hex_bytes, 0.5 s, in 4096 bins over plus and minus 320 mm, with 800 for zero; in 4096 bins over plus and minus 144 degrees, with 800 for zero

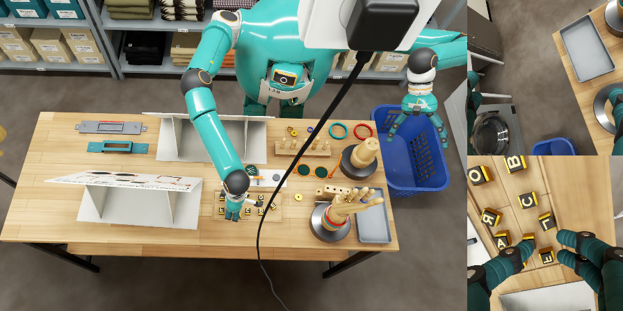R 22 1103 356, 0 100 1, -25 1 -97, 23, tips 0 -21 146, 12 19 147, -12 19 147. L 559 895 503, 16 76 -63, -82 46 35, 126, tips 0 75 145, 12 -74 147, -12 -74 147. Base. Camera 2066, 1 89 45, 100 -1 0

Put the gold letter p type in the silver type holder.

80880984F800800800D0C800800800800800800800800800800800800800800800000800800800800800800800800800800800800
